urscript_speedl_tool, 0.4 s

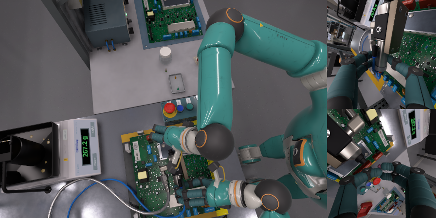R -18 584 129, -45 86 22, -82 -50 27, 0, tips 0 -7 129, 12 7 130, -12 5 129. L 38 619 -11, -81 59 6, 54 70 46, 22, tips 0 20 145, 12 -18 146, -12 -20 146. Camera 737, -2 93 35, 100 3 0

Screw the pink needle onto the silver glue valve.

speedl(in_tool([0.003, -0.033, -0.018, 0.09, -0.23, 0.13]), a=5) # right
rq_move(255) # right
set_thumb([0.000, 0.000, 0.000]) # right
set_index([0.000, 0.000, 0.000]) # right
set_middle([0.000, 0.000, 0.000]) # right
speedl(in_tool([0.000, 0.000, 0.000, 0.00, 0.00, 0.00]), a=5) # left
rq_move(240) # left
set_thumb([0.000, 0.000, 0.000]) # left
set_index([0.000, 0.000, 0.000]) # left
set_middle([0.000, 0.000, 0.000]) # left
